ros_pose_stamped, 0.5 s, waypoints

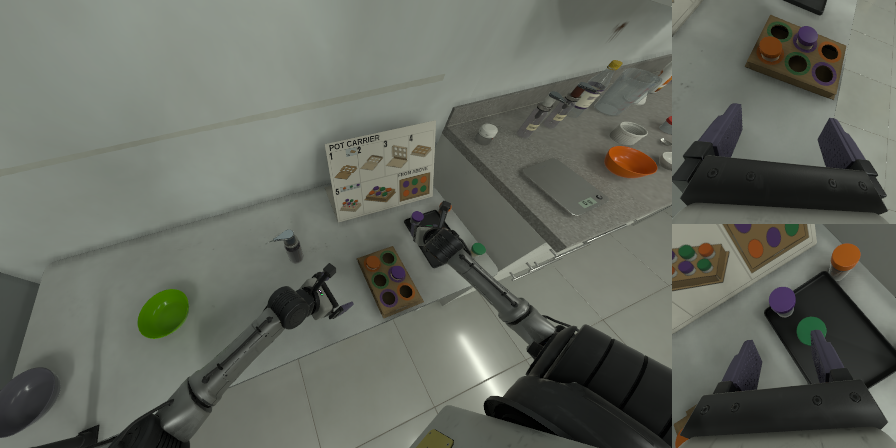R 358 -531 96, 53 -48 -70, -67 -74 0, 62. L 370 -164 111, -8 -76 -64, -99 10 0, 94. Base. Camera 215 -42 789, 42 -32 -85, -61 -79 0
right_pose: {position: {x: 0.3584, y: -0.5310, z: 0.0955}, orientation: {x: 0.860, y: -0.331, z: 0.363, w: 0.139}}
right_gripper: {position: 0.0618}
left_pose: {position: {x: 0.3698, y: -0.1637, z: 0.1105}, orientation: {x: 0.608, y: -0.672, z: 0.282, w: 0.315}}
left_gripper: {position: 0.0940}
base: {forward: 0.0000, left: 0.0000, turn_left: 0.000}

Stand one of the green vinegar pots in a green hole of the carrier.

right_pose: {position: {x: 0.3493, y: -0.5766, z: 0.0965}, orientation: {x: 0.861, y: -0.329, z: 0.363, w: 0.138}}
left_pose: {position: {x: 0.3697, y: -0.1636, z: 0.1101}, orientation: {x: 0.608, y: -0.672, z: 0.282, w: 0.315}}
base: {forward: -0.0001, left: 0.0000, turn_left: 0.000}
